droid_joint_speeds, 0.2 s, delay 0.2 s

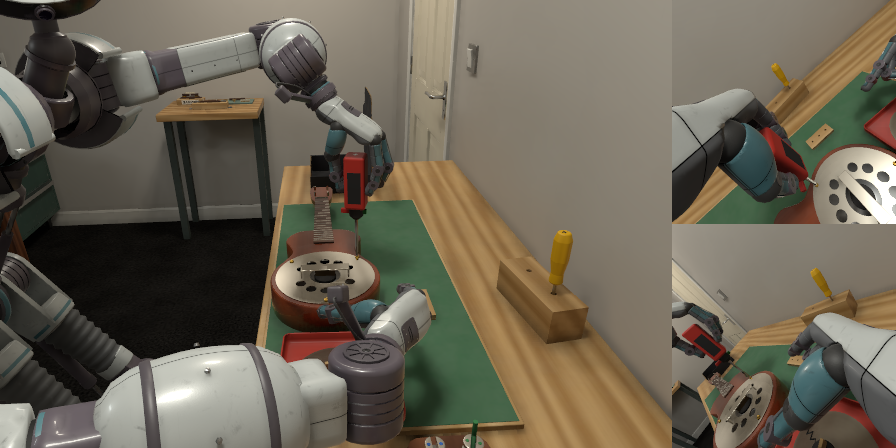R joints 77 67 -60 95 150 -51 -10, 673 -245 150, -40 85 -34, 91 42 0, 80, tips 21 -11 152, 21 126 154, 9 54 93. L joints 127 41 -92 122 63 -77 74, 665 16 245, 0 -2 -100, -98 21 0, 36, tips 20 -26 153, 30 -82 155, 6 -83 154. Torso joints 424. Base. Camera 641 -881 585, -2 90 -43, 100 1 -2

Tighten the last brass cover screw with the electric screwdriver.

[0.01, -0.01, 0.00, -0.02, -0.01, -0.01, 0.00, 0.33, 0.000, 0.000, 0.000, 0.000, 0.000, 0.000, 0.000, 0.000, 0.000, -0.04, 0.00, -0.02, -0.01, -0.05, 0.02, 0.00, 0.83, 0.000, 0.000, 0.000, 0.000, 0.000, 0.000, 0.000, 0.000, 0.000, -0.001, 0.000, 0.000, 0.00]
